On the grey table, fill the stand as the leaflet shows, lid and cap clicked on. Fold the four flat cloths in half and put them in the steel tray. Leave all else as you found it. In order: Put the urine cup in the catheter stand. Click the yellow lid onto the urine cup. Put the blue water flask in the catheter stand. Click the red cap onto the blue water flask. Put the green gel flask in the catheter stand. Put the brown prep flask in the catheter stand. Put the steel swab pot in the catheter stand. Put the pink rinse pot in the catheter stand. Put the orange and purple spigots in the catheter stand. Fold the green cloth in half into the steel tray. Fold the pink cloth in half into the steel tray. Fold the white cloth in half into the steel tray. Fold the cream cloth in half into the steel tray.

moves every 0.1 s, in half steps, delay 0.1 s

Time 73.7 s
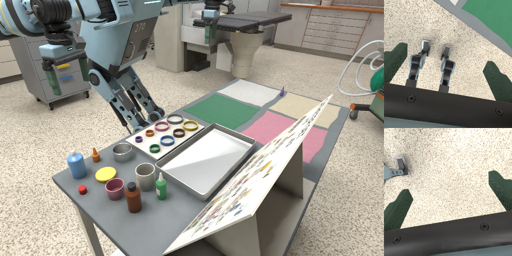C532 R409571414500600499469500405110e346531455 L522557528499600500469500405110e528511604

hold
B501499499
B503496497
B505491494
B508487491
B511483488
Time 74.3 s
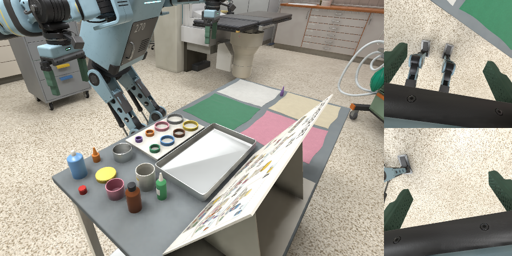C532 R408570413500600499468499405110e345531454 L522556526499600500468500405110e529511601

B514479486
B516475483
B517472481
B519469479
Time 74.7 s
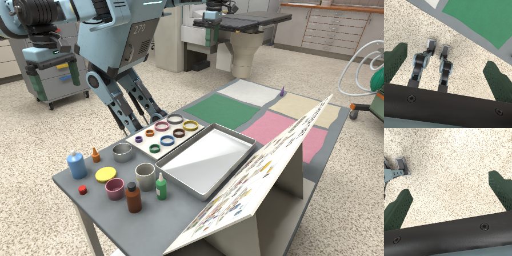C532 R404570403500600499464499407110e343531447 L522556511499600500464500407110e532511586

B521467477
B522465476
B523464475
B523462474
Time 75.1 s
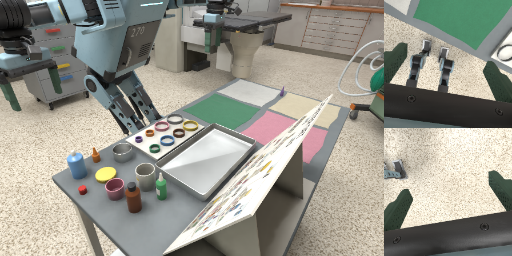C532 R396571387500600499457500409110e338531435 L521557487499600500458500409110e537511562

B523462474
B524462473
B523463474
B523463475
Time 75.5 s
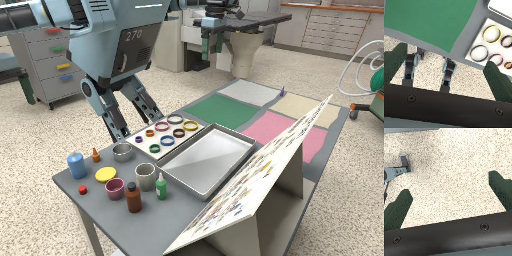C532 R385571370500600499450500413110e332531423 L518556459499600501450500413110e540511533

B522464476
B521466476
B519469478
B517473481
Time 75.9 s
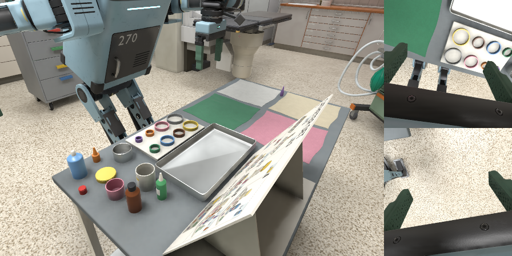C532 R374571354500600500444500417110e324531411 L514557433499600501444500417110e541511505

B516476483
B514479485
B511482488
B509486491
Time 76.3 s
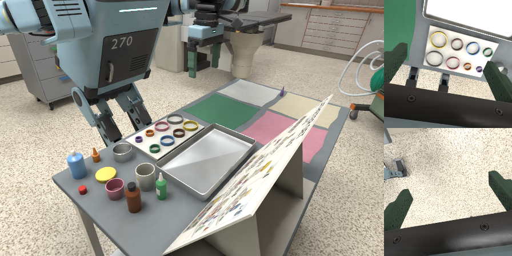C532 R366571344500600499440500420110e319531404 L509557416499600501440500420110e540511486

B506490493
B503495496
hold
hold
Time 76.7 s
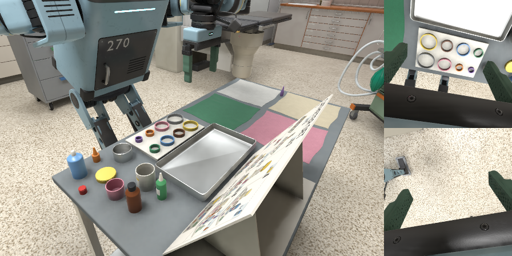C532 R362571340500600500438500422110e317531401 L507557408499600501438500422110e539511478

hold
hold
hold
L510504512500500500496
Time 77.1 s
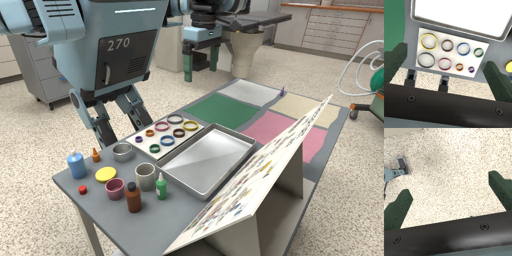C532 R362571340500600499438500422110e317531401 L507557409499600501438500422110e539511478

L525506526500500500491
L539510540
L551514551500500500496
L559518561
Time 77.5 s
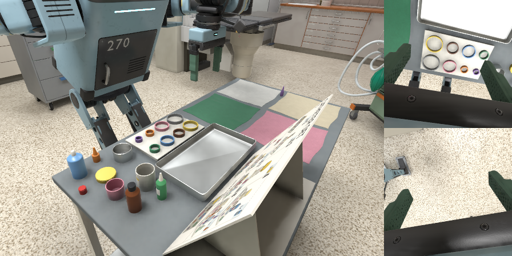C532 R362571340500600499438500422110e317531401 L512558414499600501438500422101e543512484

L564520567500500500496e539512577
L568520571e535508583
L568518571500500500495e531510586
L568518571e524512584
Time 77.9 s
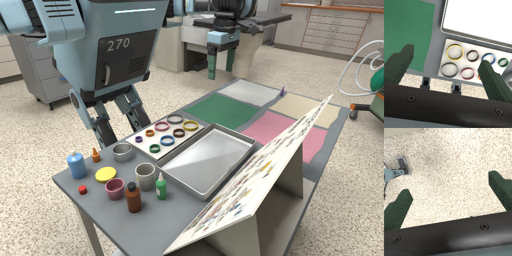C532 R362571340500600499438500422110e317532401 L525562428499600500438500422093e551515501

L566520570502500499496e518512581
L566520570e513510578
L565520571500500500495e508510582
L568518571500500500500
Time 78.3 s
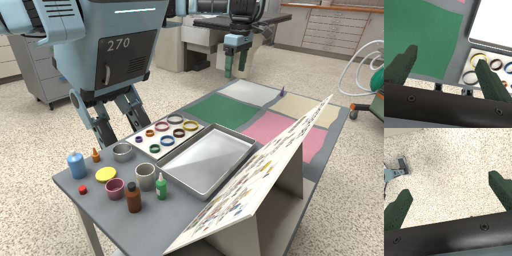C532 R362571340500600499438500422110e317532401 L539566444500600500438500422084e556518519

L568520571500500500496
L568520571
L568518571502500499496
L566518570
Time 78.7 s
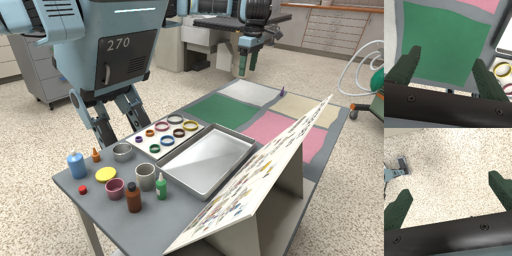C532 R362571340500600499438500422110e317531401 L554570460499600500438499422075e555520537

L566518570500500500495e487500566
L568520571e486498558
L568520571500500500496
L568520571
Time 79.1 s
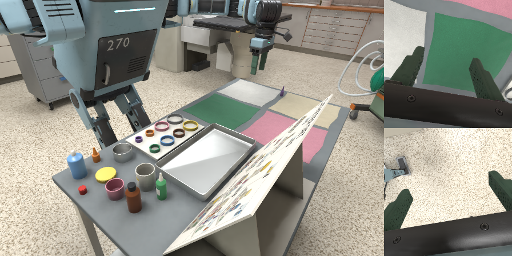C532 R362571340500600499438500422110e317531401 L569575475499600500438499422066e553521551

L566518570502500499495
L566518570
L566520570500500500496
L566520570
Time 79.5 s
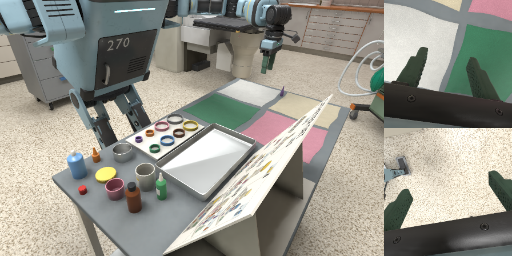C532 R362571340500600499438500422110e317531401 L583579491499600500438500422057e549522560

L568520571502500499496
L568520571e491496518
L565518568499500498495
L561516564
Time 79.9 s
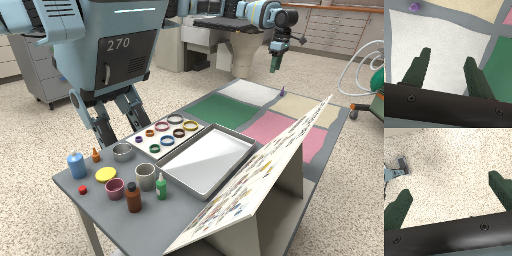C532 R362571340500600499438500422110e317531401 L598583506499600500437500422049e547523564

L552514556500500500496
L540512542
L528508531
L516504516
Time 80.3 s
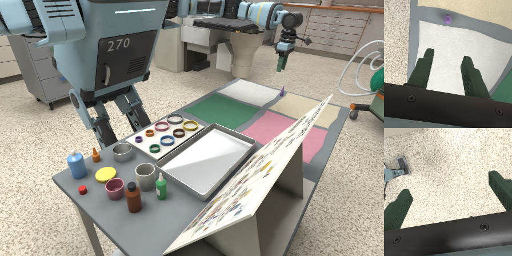C532 R362571340500600499438500422110e317532401 L609587519499600500437499422040e547524564

hold
L500500500
hold
hold
hold
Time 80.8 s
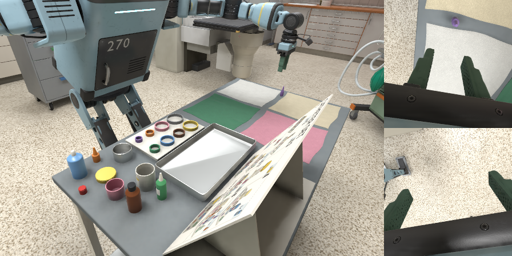C532 R362571340500600499438500422110e317532401 L611587521500600500437500422040e547524564

hold
R503502500
R506504500502500499500
R508508501502500496500
R511510501
R515512503502500496500e505518496
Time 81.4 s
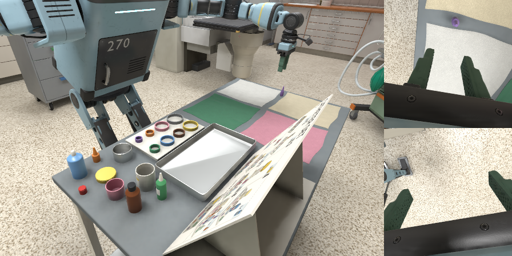C532 R364572340502600500438501422110e317532400 L611587521500600500437500422040e547524564

R521516503502500493500e508522494
R525518502504500492500e506522495
R528520502504500492500e506522495
R532522504505500491500e509526492
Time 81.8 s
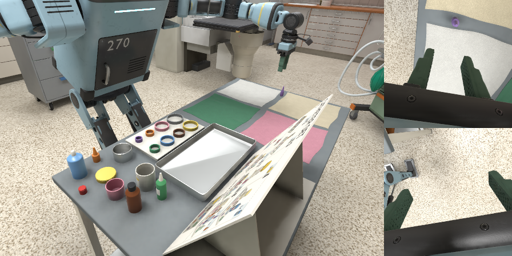C532 R369575341507600502438506422110e318536399 L611587521500600500437500422040e547524564

R538522505504500489500e512528490
R542524504504500489500e514530488
R548524504505498488500e515532487
R552522506505498488500e518532485
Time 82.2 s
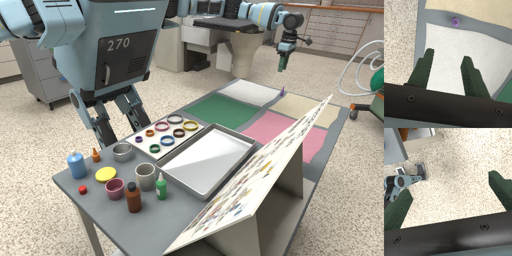C532 R377581342514599506439514422110e321542397 L611587521500600500437500422040e547524564

R558522507505498488500e518534485
R562522508507498486500e521534482
R566520510507498486500e525534479
R569518510507496486500e527536480
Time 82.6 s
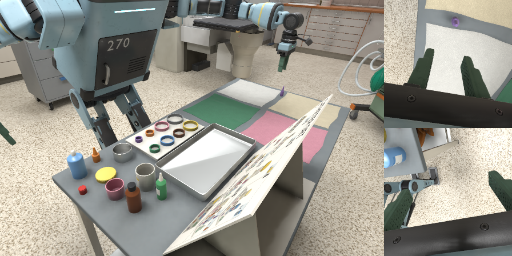C532 R390586344524596511442523422110e325549393 L611587521500600500437500422040e547524564

R573516512507496486500e530534477
R574514514507496486500e532530476
R577512517508496488500e533530475
R578508518508494488500e538528471
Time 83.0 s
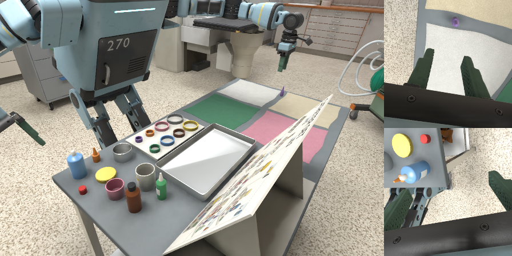C532 R406589347533593517447533422110e332556388 L611587521500600500437500422040e547524564

R578504521508494491500e541526471
R578502521508494491500e542524470
R579500523506494492500e544520468
R576498525508494494500e546518467
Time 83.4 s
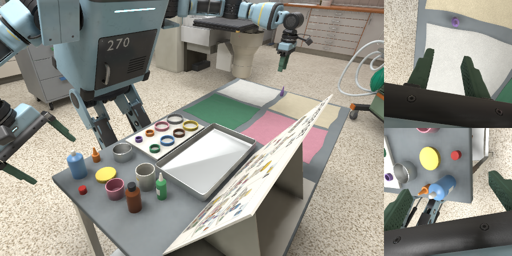C532 R424590352538589524453541422110e341561382 L611587521500600500437500422040e547523564

R573492525506492495500e547514466
R570492528506492498500e549510465
R568492529504494499500
R564490530506494500500
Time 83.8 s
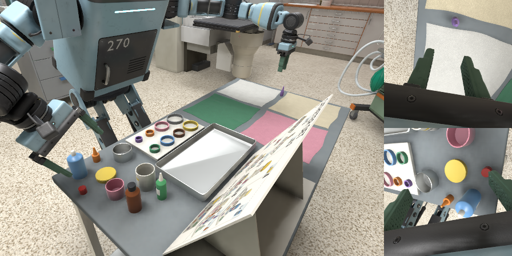C532 R440589358538587531459546421110e351564374 L611587521500600500437500422040e547524564

R560490528504494502500
R554490528503494503500e547492466
R549488527501494504500e544484466
R545488525500494506500e544482468
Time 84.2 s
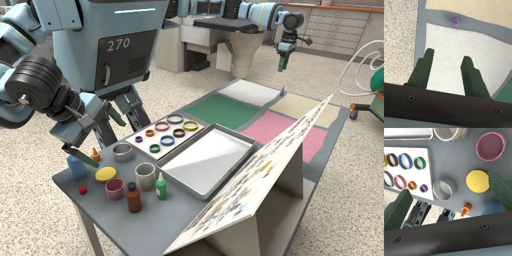C532 R452587365535587535461547421110e362564366 L611587521500600500437500422040e547524564

R542488522498496507500e544480468
R537490519496498508500e540476469
R531490518495498509500e538472471
R527490517495498509500e535470473
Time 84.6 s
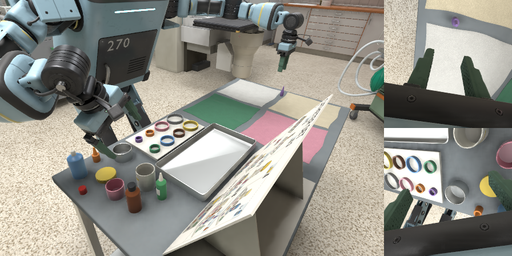C532 R461584370528590533461543418110e371559360 L611587521500600500437500422040e547524564

R523492512495498509500e533470475
R521492509493500511500e530468477
R516492507492502509500e529466478
R511492504492502509500e523464481
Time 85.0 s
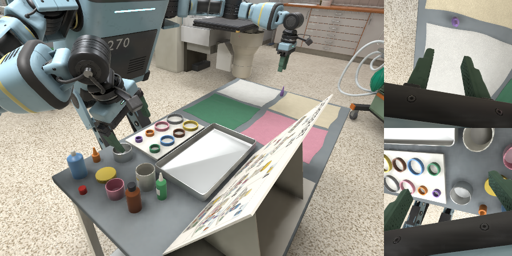C532 R466582372521593529458535416110e379553354 L611587521500600500437500422040e547524564

R508496501491504511500e521464482
R507494496491504511500e520464483
R503496495491504511500e517466486
R501494492489506509500e515462487
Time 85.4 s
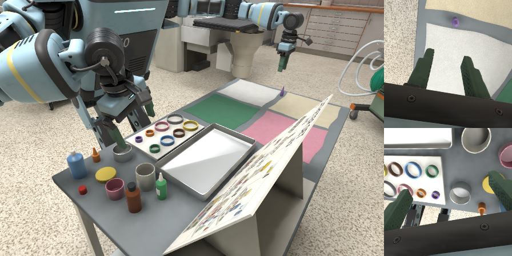C532 R468581372514597522454526415110e384545350 L611587521500600500437500422040e547524564

R499494490489506509500e511464488
R498496491491506508500e511468491
R497496490491508508500e509470492
R497496487491508508500e506468492
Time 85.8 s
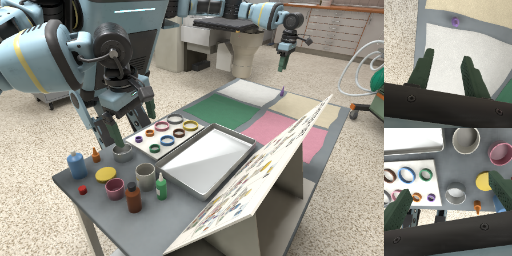C532 R467580370509599514448516416110e387537348 L611587521500600500437500422040e547524564

R497496487492506506500e508472494
R495494488492506506500e503472495
R494496487492506506500e505476496
R495496488494506505500e503480497
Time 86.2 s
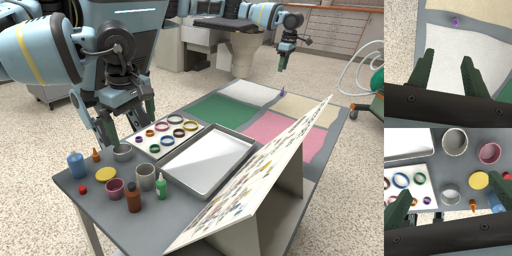C532 R466579367504600507443508418110e389531346 L611587521500600500437500422040e547524564

R494498490495506504500e502482499
R494496490494506502500e499482498
R495496491494506502500e502486499
R496496493495504504500e504490499
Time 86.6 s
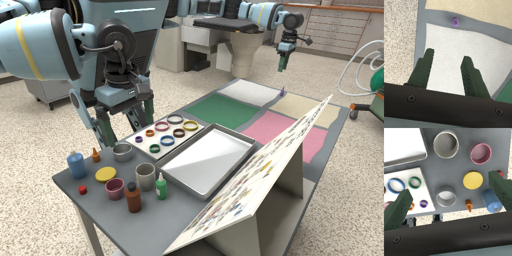C532 R465579365502600502439503421110e389527346 L611587521500600500437500422040e547523564

R498498494497502503500e502490499
R499500496498502501500e499490498
R499500498e500496500
R499498498
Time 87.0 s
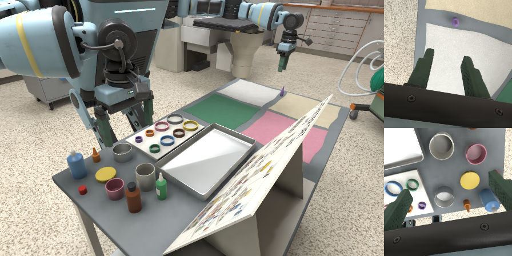C532 R465578364500600500438500422110e389524346 L611587521500600500437500422040e547524564

hold
hold
hold
R506510498500500500487
R510522494500500500475
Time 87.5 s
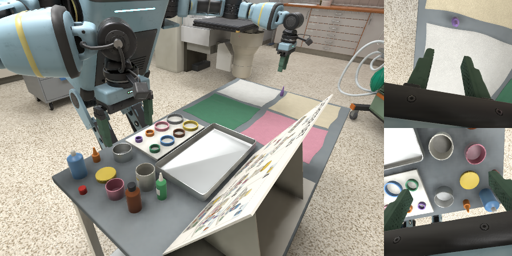C532 R465578364500600500438500422110e389524346 L611587521500600500437500422040e547523564

R514534491
R518544487500500500476
R523552486
R524558485499500498494
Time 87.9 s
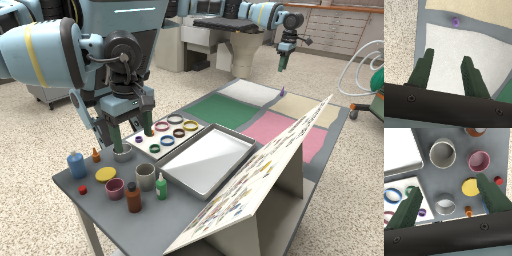C532 R467585362500600501438500422072e392527346 L611587521500600500437500422040e547523564

R522562489
R516564492
R510560494
R505552496500502500500e510514502
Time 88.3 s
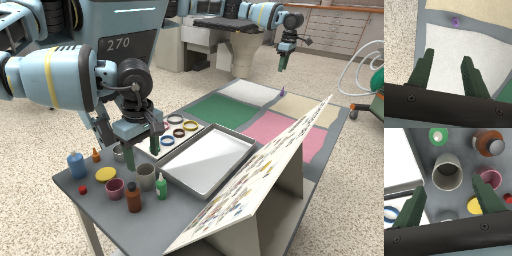C532 R472599359500600500438500422066e396533347 L611587521500600500437500422040e547523564

R502544499
R502536499
R500528500
R500520500
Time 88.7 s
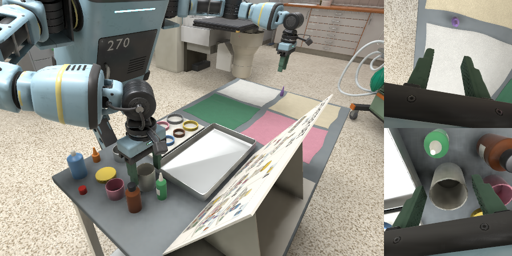C532 R473609359500600500437500422066e398536347 L611587521500600500437500422040e547524564

R500510500
hold
hold
R500500500498500501496
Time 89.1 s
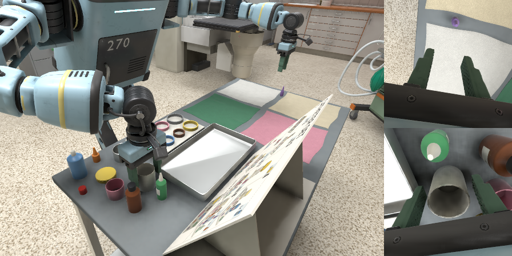C532 R473611359500600500437500422066e398538348 L611587521500600500437500422040e547524564

hold
R500500500500500500496
R500498500500500500496
R500500500500500500496
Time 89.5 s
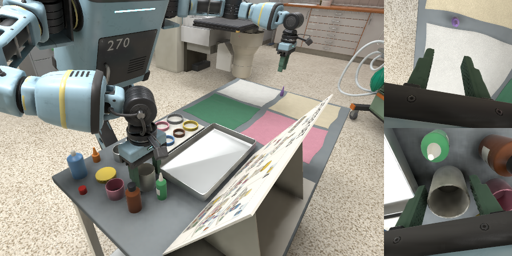C532 R473611359500600500437499422058e399538348 L611587521500600500437500422040e547524564

R500500500500500500496
R500500500500500500496
R500500500500500500496
R500500500500500500496
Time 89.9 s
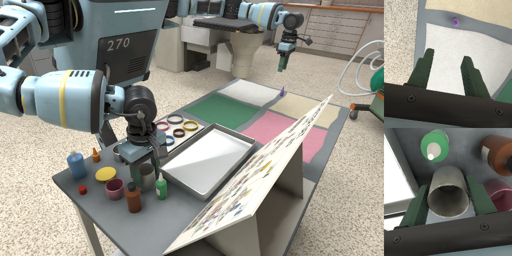C532 R473611359500600499437499422050e399538348 L611587521500600500437500422040e547524564

R500500500500500500496
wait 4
R500488500
R500472500
R500456500
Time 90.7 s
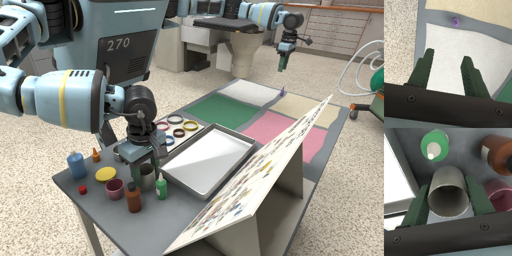C532 R472611359500600499438499422050e398537348 L611587521500600500437500422040e547524564

R500446503
R508440519
R516440538
R524462560e537490500
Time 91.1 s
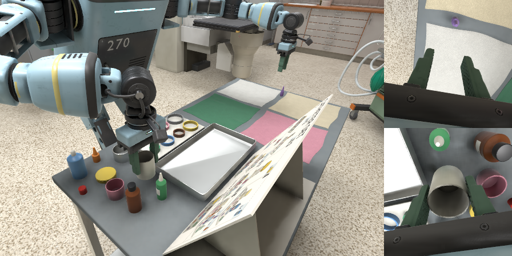C532 R473599360500600499437500422050e398534347 L611587521500600500437500422040e547524564

R532486575e549498503
R534500581e556506508
R534500581e560510512
R534502581e563512515
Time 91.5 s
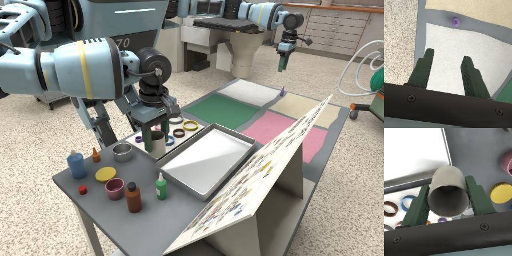C532 R480594376500600499437499422050e408533348 L611587521500600500437500422040e547524564

R535502583e565512519
R537500581
R537500581
R534502581
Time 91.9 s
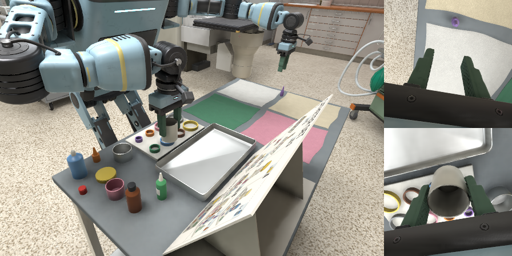C532 R487594394500600500437500422050e422535352 L611587521500600500437500422040e547523564

R534500581
R534500581
R537500581e570504543
R537502581
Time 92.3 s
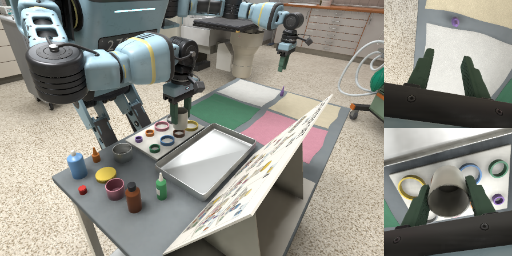C532 R494595412500600500437500422050e437538360 L611587521500600500437500422040e547523564

R534506578
R524520560
R515532540
R507534518
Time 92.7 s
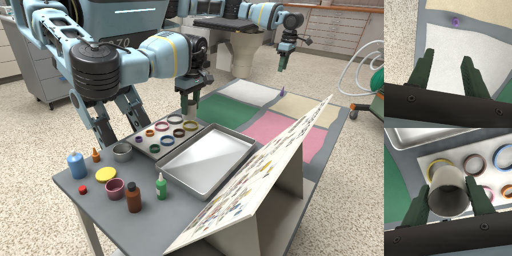C532 R501597428500600500437499422050e450541370 L611587521500600500437500422040e547524564

R503530503
R499518498
hold
hold
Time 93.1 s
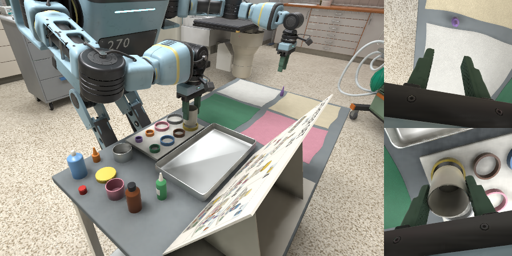C532 R502603430500600500437500422050e450544372 L611587521500600500437500422040e547524564

R502504499
R502510499
R500514500
R500516500
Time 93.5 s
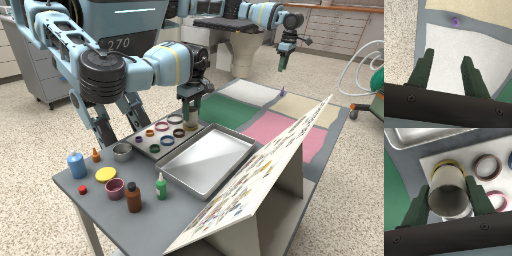C532 R502604430500600500437500422050e450545373 L611587521500600500437500422040e547524564

R500518500
R500518500
R500514500
R500510500
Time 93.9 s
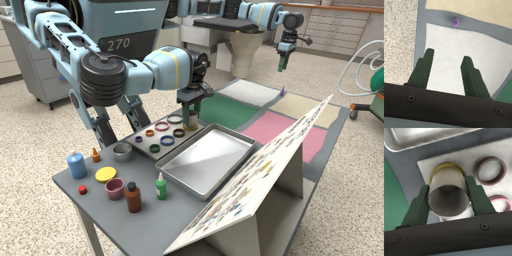C532 R502608430500600500437500422050e450547373 L611587521500600500437500422040e547524564

R500508500
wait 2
R500506500500500500521
R500504500
hold
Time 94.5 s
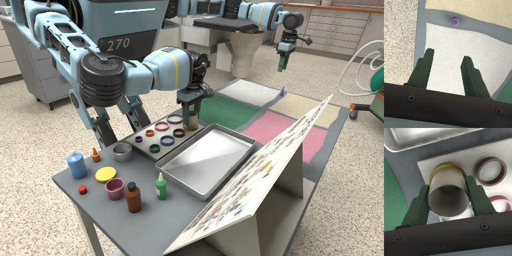C532 R502608430500600500438500422052e450547373 L611587521500600500437500422040e547524564

hold
hold
hold
hold
R500486500
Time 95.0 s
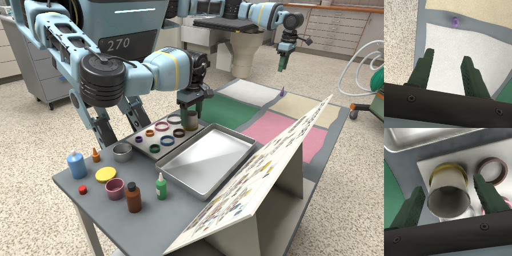C532 R502608430500600500438500422071e450547373 L611587521500600500437500422040e547524564

R500470500e505478496
R500454500
R497442497
R482436484
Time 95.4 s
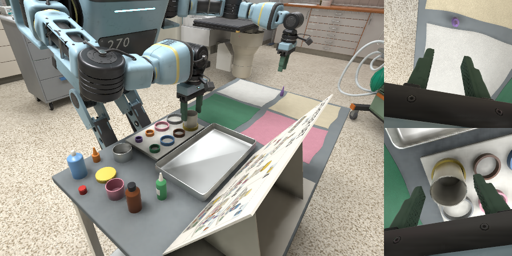C532 R502601430500600500438500422071e450543372 L611587521500600500437500422040e547523564

R464436470
R447460456
R433486444498500501500e437486446
R427500441e425488445
